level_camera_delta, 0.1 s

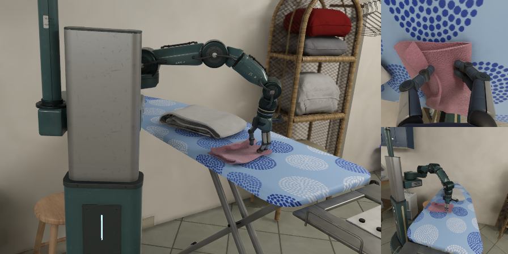R 269 459 1341, -10 98 17, 52 20 -83, 35, tips 0 -26 123, 10 24 123, -10 24 123. Camera 1385, 2 29 96, 100 -6 0

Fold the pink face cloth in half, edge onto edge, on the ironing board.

R498503503492502496548t500482500i500532496m500531496
